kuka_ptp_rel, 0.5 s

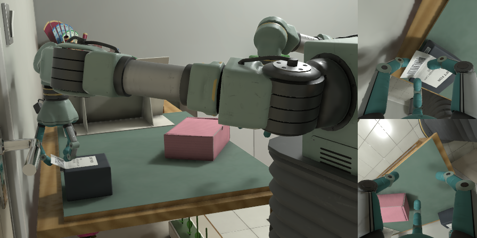R joints 88 19 -74 109 -132 123 123, 444 -17 142, 5 10 -99, -22 97 9, 87, tips 0 -52 147, 45 25 146, -45 26 147. L joints 102 50 -107 59 -115 106 -66, 579 480 105, 0 3 -100, 77 -64 -2, 41, tips 0 30 133, 22 -13 147, -26 -15 132. Torso joints 241. Base. Camera -508 663 439, 88 -41 -23, -43 -90 -4

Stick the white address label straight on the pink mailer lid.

R: GRIP(87.6)
L: GRIP(20.8)
L: SET_thumb({thumb_x 0.0, thumb_y -11.6, thumb_z 6.3})
L: SET_index({index_x -11.5, index_y 6.8, index_z -0.5})
L: SET_middle({middle_x 8.0, middle_y 3.9, middle_z 3.6})
